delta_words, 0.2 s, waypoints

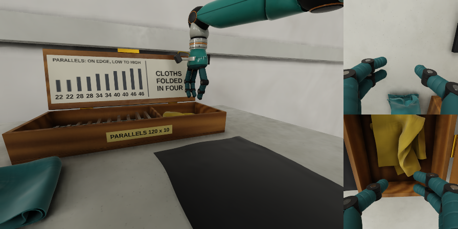R 86 61 516, -1 100 0, -34 0 94, 40, tips 0 -29 146, 12 28 147, -12 28 147. L -470 34 56, 0 100 1, -35 -1 94, 44, tips 0 31 145, 12 -30 146, -12 -31 146. Base. Head -20 15. Camera 179, 0 26 97, 100 0 0

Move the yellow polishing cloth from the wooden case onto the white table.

R down 9 away 3 tipaway 0 close 1t500500500i500501500m500501500 L right 0t500500500i500500500m500500500 B500500500
